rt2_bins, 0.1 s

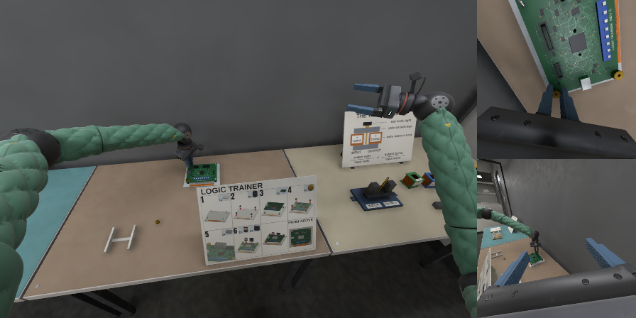R 793 -370 477, 46 89 -7, 87 -43 23, 110. L 889 296 42, 0 0 -100, -91 42 0, 15. Base. Camera 148 2 766, 74 3 -68, 4 -100 0

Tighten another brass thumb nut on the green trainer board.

0 128 128 128 128 128 128 0 128 128 128 128 128 90 255 128 128 128
